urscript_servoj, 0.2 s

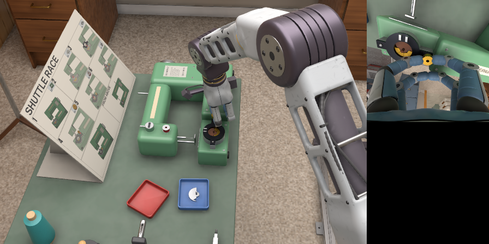R joints 58 45 88 -11 50 21, 584 -549 90, -14 -6 -99, 32 -95 1, 13, tips 18 -15 130, 18 15 130, -18 6 129, -18 -6 130. Torso joints 410. Base. Camera 550 275 999, 11 -65 -75, -99 -12 -4
servoj([1.0087, 0.7813, 1.5295, -0.1928, 0.8648, 0.3692])
rq_move(228)
set_thumb([0.018, -0.015, 0.130])
set_index([0.018, 0.015, 0.130])
set_middle([-0.018, 0.006, 0.129])
set_ring([-0.018, -0.006, 0.130])
set_torso([0.410])
set_base([0.000, 0.000, 0.0000])

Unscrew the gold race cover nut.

servoj([1.0085, 0.7675, 1.5572, -0.2113, 0.7861, -0.0980])
rq_move(255)
set_thumb([0.018, -0.007, 0.126])
set_index([0.018, 0.002, 0.123])
set_middle([-0.018, -0.005, 0.123])
set_ring([-0.018, 0.005, 0.123])
set_base([0.000, 0.000, -0.0001])
